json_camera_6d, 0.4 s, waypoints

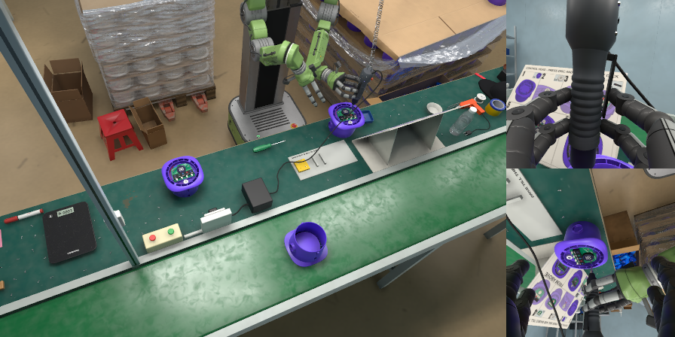R 266 -340 1607, 53 38 76, -15 -84 53, 126, tips 18 -74 147, 18 74 147, -18 74 147, -18 -74 147. L 461 -344 1662, 70 53 -47, -71 53 -46, 36, tips 19 25 151, 18 -27 149, -18 -28 146, -18 16 146. Base. Camera 1400, 8 -54 -84
{"right": {"position": [0.266, -0.340, 1.607], "rotation": [-0.835, 0.390, 0.388, -0.146, -0.838, 0.527], "gripper": 0.126, "thumb": [0.018, -0.074, 0.147], "index": [0.018, 0.074, 0.147], "middle": [-0.018, 0.074, 0.147], "ring": [-0.018, -0.074, 0.147]}, "left": {"position": [0.461, -0.344, 1.662], "rotation": [-0.003, -0.658, -0.753, -0.710, 0.532, -0.462], "gripper": 0.036, "thumb": [0.019, 0.025, 0.151], "index": [0.018, -0.027, 0.149], "middle": [-0.018, -0.028, 0.146], "ring": [-0.018, 0.016, 0.146]}, "base": [0.000, 0.000, 0.000]}

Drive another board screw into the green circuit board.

{"right": {"position": [0.266, -0.340, 1.607], "rotation": [-0.835, 0.389, 0.388, -0.146, -0.838, 0.527], "gripper": 0.126, "thumb": [0.018, -0.074, 0.147], "index": [0.018, 0.074, 0.147], "middle": [-0.018, 0.074, 0.147], "ring": [-0.018, -0.074, 0.147]}, "left": {"position": [0.462, -0.344, 1.663], "rotation": [0.009, -0.663, -0.749, -0.707, 0.525, -0.473], "gripper": 0.021, "thumb": [0.018, 0.003, 0.144], "index": [0.018, -0.010, 0.146], "middle": [-0.018, 0.022, 0.118], "ring": [-0.018, -0.030, 0.112]}, "base": [0.000, 0.000, 0.000]}
